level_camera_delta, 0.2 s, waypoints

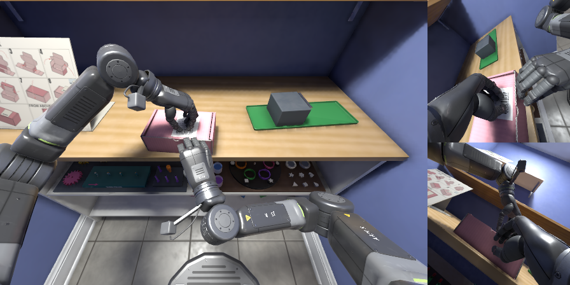R -86 368 283, -33 50 80, -19 -87 46, 11, tips 15 34 124, 21 60 125, 4 60 125, -12 60 121, -27 63 109. L -91 330 349, 0 100 1, -92 0 -38, 12, tips 15 -32 124, 21 -59 125, 4 -61 125, -12 -59 122, -27 -62 109. Base. Head 0 40. Camera 1267, 0 75 66, 100 0 0

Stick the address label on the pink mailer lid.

R500501501500500500501t500499500i500500500m500500500r500501500l500501500 L498494491499500500509t500503500i500493500m500494500r500496500l500496500 B500500500
